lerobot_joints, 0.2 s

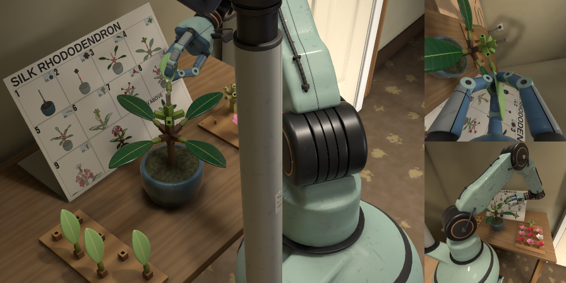R joints 35 48 87 44 105 -105, 410 -91 246, -19 94 -30, 71 34 62, 0, tips 0 -5 146, 8 6 146, -6 3 146. Torso joints 309. Base. Camera -371 667 1016, 49 -56 -66, -75 -66 0
{"j1.pos": 34.6, "j2.pos": 47.8, "j3.pos": 87.2, "j4.pos": 44.3, "j5.pos": 104.6, "j6.pos": -104.5, "grip.pos": 0, "thumb_x.pos": 0.0, "thumb_y.pos": -5.4, "thumb_z.pos": 145.8, "index_x.pos": 8.2, "index_y.pos": 5.7, "index_z.pos": 146.4, "middle_x.pos": -6.0, "middle_y.pos": 2.9, "middle_z.pos": 145.9, "t1.pos": 309.0, "forward.pos": 0.0, "left.pos": 0.0, "turn_left.pos": 0.0}

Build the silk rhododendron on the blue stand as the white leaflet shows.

{"j1.pos": 34.2, "j2.pos": 49.1, "j3.pos": 87.3, "j4.pos": 44.7, "j5.pos": 106.2, "j6.pos": -107.5, "grip.pos": 17, "thumb_x.pos": 0.0, "thumb_y.pos": 15.0, "thumb_z.pos": 132.0, "index_x.pos": -17.8, "index_y.pos": -11.3, "index_z.pos": 125.4, "middle_x.pos": 19.7, "middle_y.pos": -11.5, "middle_z.pos": 124.8, "t1.pos": 309.0, "forward.pos": 0.0, "left.pos": -0.2, "turn_left.pos": 0.0}
